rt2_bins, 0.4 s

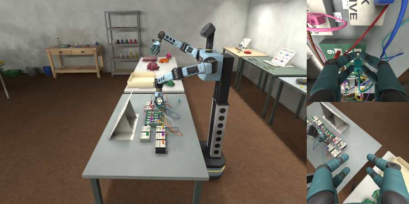R 569 -362 503, 40 40 -82, 71 -71 0, 40, tips 19 -28 131, 19 28 131, -19 28 131, -19 -28 131. L 498 128 103, -1 31 -95, -100 -1 0, 4, tips 19 10 131, 19 -10 131, -19 -15 132, -19 15 132. Base. Camera 457 1714 888, 5 -90 -43, -100 -5 -2

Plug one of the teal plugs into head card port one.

0 128 128 128 128 128 128 163 128 128 128 128 128 128 128 128 128 128 128 128 128 128 112 130 128 129 245 128 128 128 128 128 128 128 128 128 128 128 128 128 128 128
